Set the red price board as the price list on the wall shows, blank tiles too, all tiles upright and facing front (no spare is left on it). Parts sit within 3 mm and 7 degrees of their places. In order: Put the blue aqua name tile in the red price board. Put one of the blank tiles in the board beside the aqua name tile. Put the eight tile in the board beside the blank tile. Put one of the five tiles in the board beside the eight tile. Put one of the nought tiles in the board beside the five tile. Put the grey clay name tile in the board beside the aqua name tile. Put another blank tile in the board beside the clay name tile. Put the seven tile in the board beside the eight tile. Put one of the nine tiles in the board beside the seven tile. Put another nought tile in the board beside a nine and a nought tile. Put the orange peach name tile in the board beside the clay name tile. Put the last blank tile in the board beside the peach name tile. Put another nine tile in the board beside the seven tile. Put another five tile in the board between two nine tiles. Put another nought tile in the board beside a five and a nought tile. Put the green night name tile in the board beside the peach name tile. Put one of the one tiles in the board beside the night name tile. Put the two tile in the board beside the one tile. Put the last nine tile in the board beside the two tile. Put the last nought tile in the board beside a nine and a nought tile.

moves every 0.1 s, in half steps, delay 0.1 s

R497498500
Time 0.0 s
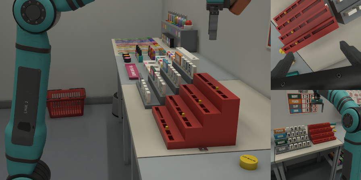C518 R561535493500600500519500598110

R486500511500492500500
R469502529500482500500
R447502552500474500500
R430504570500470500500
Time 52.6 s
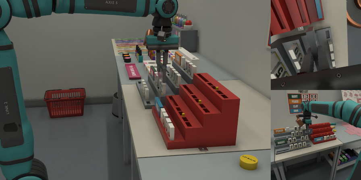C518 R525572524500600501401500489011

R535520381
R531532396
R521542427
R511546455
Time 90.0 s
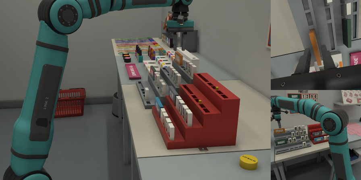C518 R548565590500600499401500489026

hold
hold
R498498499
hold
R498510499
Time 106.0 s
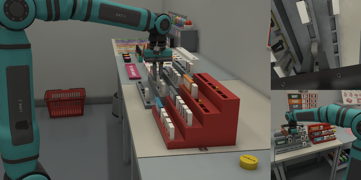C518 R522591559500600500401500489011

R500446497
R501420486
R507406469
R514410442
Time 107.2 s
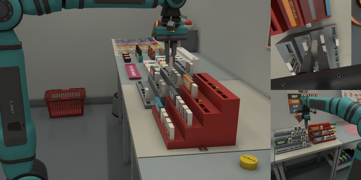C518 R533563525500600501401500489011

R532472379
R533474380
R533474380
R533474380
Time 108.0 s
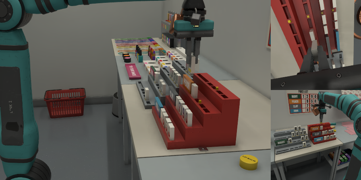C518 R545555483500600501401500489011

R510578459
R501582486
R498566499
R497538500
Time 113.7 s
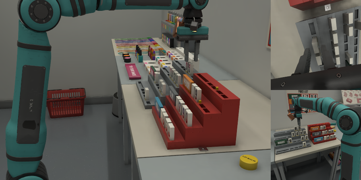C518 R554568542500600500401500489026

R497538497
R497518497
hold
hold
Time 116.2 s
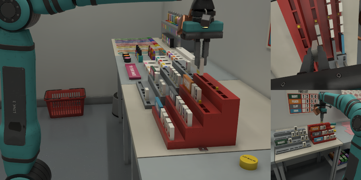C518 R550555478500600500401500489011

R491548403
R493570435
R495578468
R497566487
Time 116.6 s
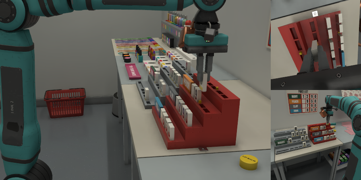C518 R549564462500600500401500489011

R498540496
hold
hold
hold
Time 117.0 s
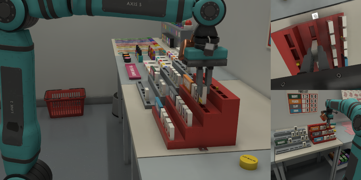C518 R549572461500600500401500489011

hold
hold
R499498502
hold
hold
R499498502
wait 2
R497510500
R497522500
R497530500
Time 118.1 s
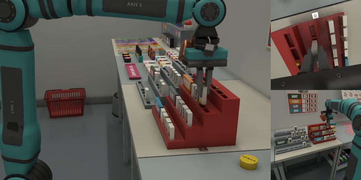C518 R549573462500600500401500489011

R497528500
R497518500
hold
hold
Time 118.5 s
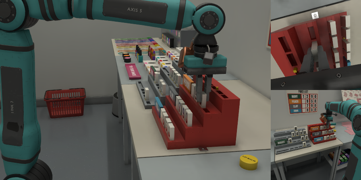C518 R549578462500600500401500489011

hold
R500498500501500498515
hold
hold
R497498500
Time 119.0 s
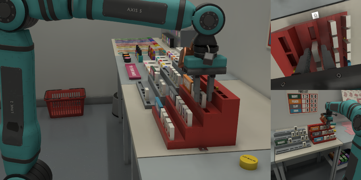C518 R549578462500600500401500489026

R497484500
R497458503
R495434519
R492422548
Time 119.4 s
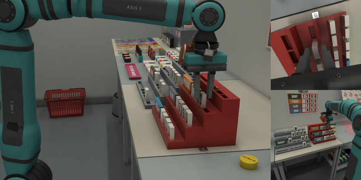C518 R549574462500600500401500489026

R488432581
R486454610
R484478624
R484498631
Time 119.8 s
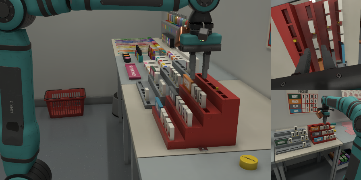C518 R547563477500600500401500489026

R482510633
R482518633
R481520631502500501500
R482524633
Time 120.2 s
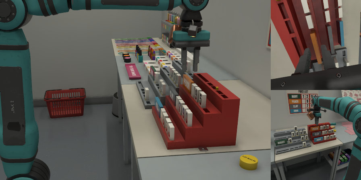C518 R544565500500600499401500489026

R483526628
R485528620
R486528602
R488528578
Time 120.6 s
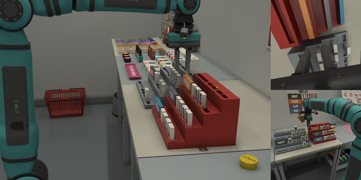C518 R542570522500600499401500489026

R491522549
R494512523
hold
hold
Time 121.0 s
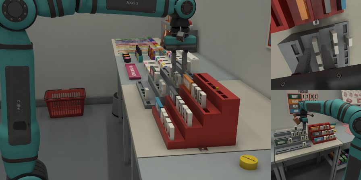C518 R540573531500600500401500489026

hold
hold
hold
R498498496
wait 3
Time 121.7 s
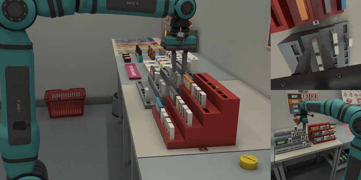C518 R540574531500600500401500489026

R498522499
R498546499
R498552499
R498538499
R496518499
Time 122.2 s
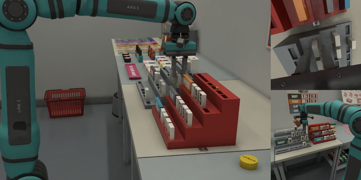C518 R541580531500600500401500489026

hold
hold
R498498499500500500474
hold
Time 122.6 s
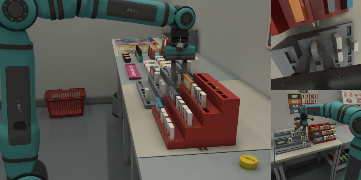C518 R540582531500600500401500489026

hold
hold
R498494499
R497472497
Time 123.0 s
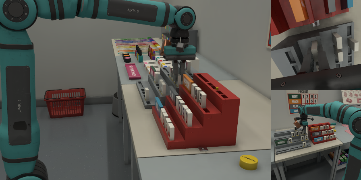C518 R540583531500600500401500489011

R498446496
R500416484
R501402470
R506400443
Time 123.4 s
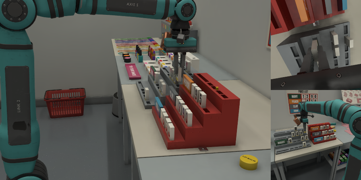C518 R541573530500600500401500489011

R506412420
R509430397
R510448387
R512462378
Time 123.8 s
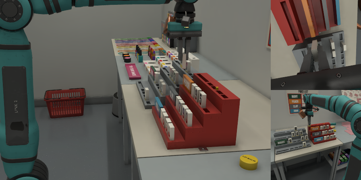C518 R542558515500600501401500489011

R511474375
R511482372
R511488372
R514492372
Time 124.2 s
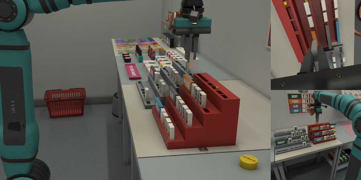C518 R545554493500600501401500489011

R514494372
R514496372
R513498374
R512512378
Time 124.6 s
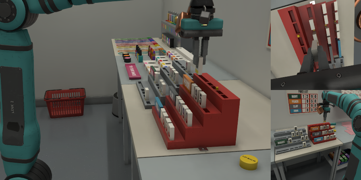C518 R548553471500600501401500489011

R510534390
R508564424
R504586460
R500586487
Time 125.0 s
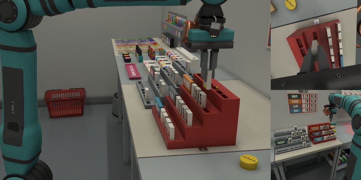C518 R550560453499600501401500489011

R497568497
R497540500
hold
hold
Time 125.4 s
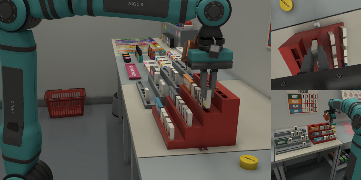C518 R550571452500600500401500489011

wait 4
R497496503
hold
hold
hold
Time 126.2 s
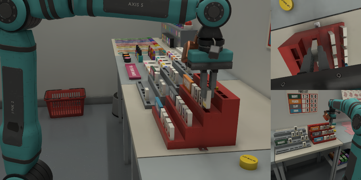C518 R550571453500600500401500489011

R500512500
R500524500
R499532502
R497528500
R497516500
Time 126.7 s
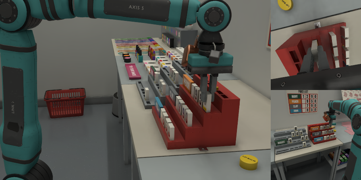C518 R550575453499600500401499489011

hold
R497500500
hold
hold
R497498500500500500515
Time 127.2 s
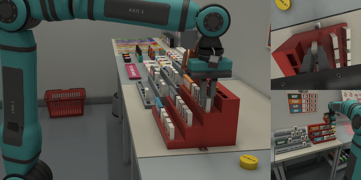C518 R550578453500600500401500489011

hold
hold
hold
R499484502
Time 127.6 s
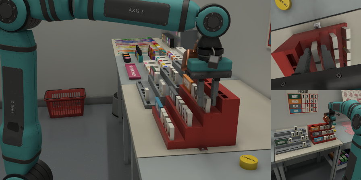C518 R550578453500600500401500489026

R499458502
R496436515
R490424541
R482434576
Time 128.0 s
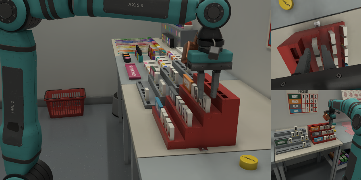C518 R550570454500600500401500489026

R477456605
R473482622
R469500630
R468506631
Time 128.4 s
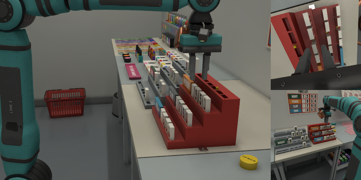C518 R546563472500600500401500489026

R469510630
R469512630
R469514630
R469512632
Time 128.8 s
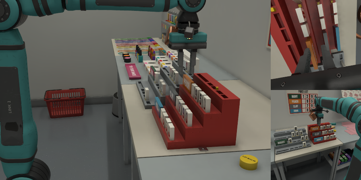C518 R541565495500600499401500489026

R471514631
R471512631
R469514630
R469512630
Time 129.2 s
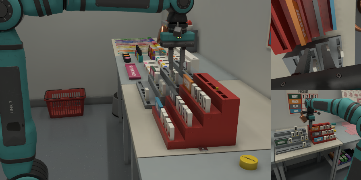C518 R535568519500600499401500489026

R469514630
R471512631
R471514631
R469514630
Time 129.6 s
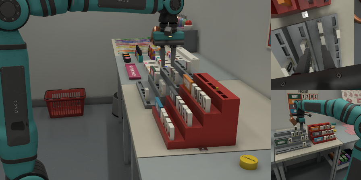C518 R530570542500600499401500489026

R469516630
R469518630
R469518630
R470522625
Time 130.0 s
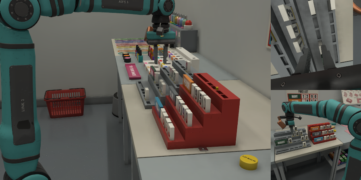C518 R525574565500600499401500489026

R474524618
R477530598
R483532571
R489528542
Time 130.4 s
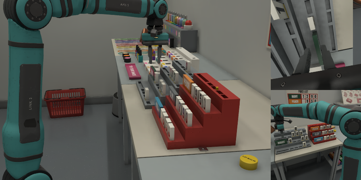C518 R520578585500600499401500489026

R494516521
hold
hold
hold
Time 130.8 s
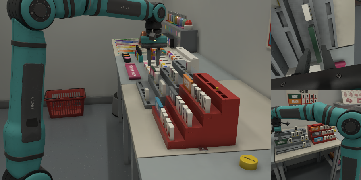C518 R519582589500600500401500489026

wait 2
R498498496
hold
R498496496
R497496497
hold
